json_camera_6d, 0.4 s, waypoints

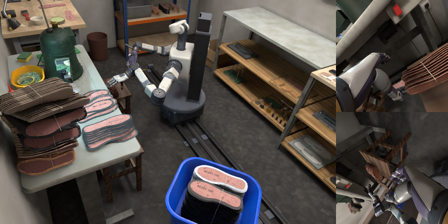R -358 -474 2325, -14 37 -92, -22 89 39, 47, tips 15 16 124, 21 78 125, 4 77 125, -12 78 122, -27 80 110. L -408 -186 1961, -41 80 44, 79 7 61, 96, tips 15 17 121, 21 -110 121, 4 -112 122, -13 -112 119, -28 -109 99. Base. Camera 1706, 6 -76 -65
{"right": {"position": [-0.358, -0.474, 2.325], "rotation": [-0.964, -0.263, 0.045, -0.225, 0.892, 0.393], "gripper": 0.047, "thumb": [0.015, 0.016, 0.124], "index": [0.021, 0.078, 0.125], "middle": [0.004, 0.077, 0.125], "ring": [-0.012, 0.078, 0.122], "little": [-0.027, 0.080, 0.110]}, "left": {"position": [-0.408, -0.186, 1.961], "rotation": [-0.460, -0.599, 0.655, 0.786, 0.069, 0.615], "gripper": 0.096, "thumb": [0.015, 0.017, 0.121], "index": [0.021, -0.110, 0.121], "middle": [0.004, -0.112, 0.122], "ring": [-0.013, -0.112, 0.119], "little": [-0.028, -0.109, 0.099]}, "base": [0.000, 0.000, 0.000]}

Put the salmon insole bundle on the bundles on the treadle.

{"right": {"position": [-0.358, -0.474, 2.325], "rotation": [-0.964, -0.263, 0.044, -0.225, 0.892, 0.392], "gripper": 0.046, "thumb": [0.015, 0.016, 0.124], "index": [0.021, 0.078, 0.125], "middle": [0.004, 0.078, 0.125], "ring": [-0.012, 0.078, 0.122], "little": [-0.027, 0.080, 0.109]}, "left": {"position": [-0.463, -0.262, 2.031], "rotation": [-0.442, -0.602, 0.665, 0.810, 0.051, 0.585], "gripper": 0.096, "thumb": [0.015, 0.017, 0.121], "index": [0.021, -0.111, 0.122], "middle": [0.004, -0.112, 0.122], "ring": [-0.013, -0.113, 0.118], "little": [-0.028, -0.110, 0.099]}, "base": [0.000, 0.000, 0.000]}
